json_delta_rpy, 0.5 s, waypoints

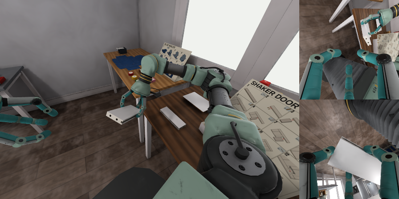R 438 -286 158, -1 54 -84, -34 79 51, 79, tips 0 -45 146, 41 23 146, -44 24 147. L 442 5 295, -1 -66 -75, 1 -75 66, 45, tips 0 31 147, 26 -15 147, -26 -15 147. Base. Head -44 38. Camera 88 -62 543, 57 -55 -62, -69 -72 0

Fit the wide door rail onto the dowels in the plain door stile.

{"right": {"position": {"x": 14.5, "y": 125.2, "z": 34.0}, "rotation": {"roll": 10.4, "pitch": 13.8, "yaw": -14.4}, "grip": 0.45, "thumb": {"thumb_x": 0.0, "thumb_y": 17.0, "thumb_z": -3.0}, "index": {"index_x": -29.9, "index_y": -10.3, "index_z": -8.0}, "middle": {"middle_x": 32.0, "middle_y": -13.0, "middle_z": -8.0}}, "left": {"position": {"x": 10.6, "y": -32.4, "z": 8.2}, "rotation": {"roll": -3.4, "pitch": -1.0, "yaw": -0.2}, "thumb": {"thumb_x": 0.0, "thumb_y": 0.2, "thumb_z": 0.1}, "index": {"index_x": 0.3, "index_y": -0.3, "index_z": 0.1}, "middle": {"middle_x": -0.4, "middle_y": -0.1, "middle_z": 0.1}}, "base": {"forward": 0.1, "left": -0.1, "turn_left": 0.0}, "head": {"pan": 0.1, "tilt": 0.0}}
